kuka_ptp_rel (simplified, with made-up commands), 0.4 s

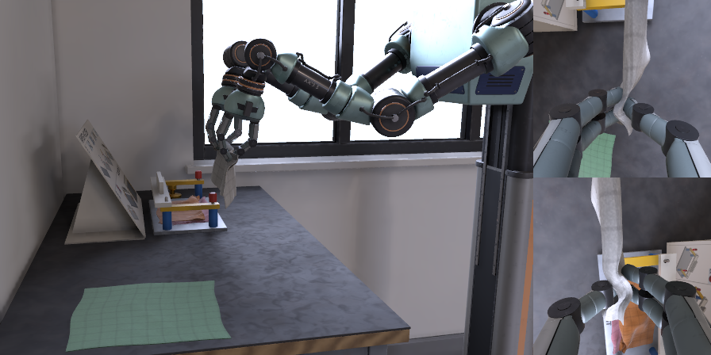R joints 50 -13 69 0 -104 6, 676 -92 231, 24 19 -95, 97 2 24, 0, tips 0 -7 147, 12 7 148, -12 7 148. L joints 49 -15 69 -2 -103 9, 673 78 232, 24 -17 -95, -97 -2 -24, 0, tips 0 7 146, 12 -5 147, -12 -7 147. Torso joints 761. Base. Camera 862 1324 426, -21 -96 -19, -98 21 1

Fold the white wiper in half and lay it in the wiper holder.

R: PTP_REL {A1 -0.04, A2 -0.04, A3 0.09, A4 -0.05, A5 -0.05, A6 0.00}
L: PTP_REL {A1 -0.05, A2 0.01, A3 0.12, A4 0.01, A5 -0.06, A6 -0.02}
SET_base({forward 12.9, left -116.4, turn_left -0.03})
